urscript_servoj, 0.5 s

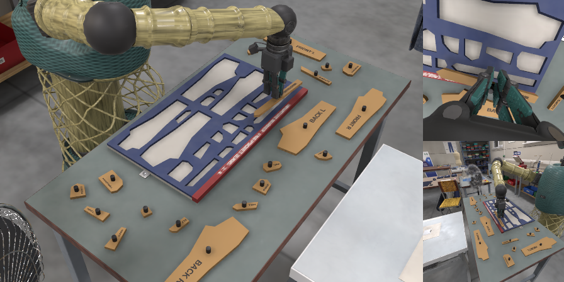R joints 116 25 65 102 -70 -73 -103, 714 7 65, 1 0 -100, 13 99 0, 11. Torso joints 490. Base. Camera 1214 -1047 996, -40 58 -71, 83 56 -1
servoj([2.0189, 0.4361, 1.1343, 1.7844, -1.2178, -1.2748, -1.8011])
rq_move(231)
set_torso([0.490])
set_base([0.000, 0.000, 0.0000])

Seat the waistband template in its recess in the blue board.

servoj([1.9908, 0.4274, 1.1388, 1.7960, -1.2402, -1.2580, -1.8655])
rq_move(254)
set_base([0.000, 0.000, -0.0002])
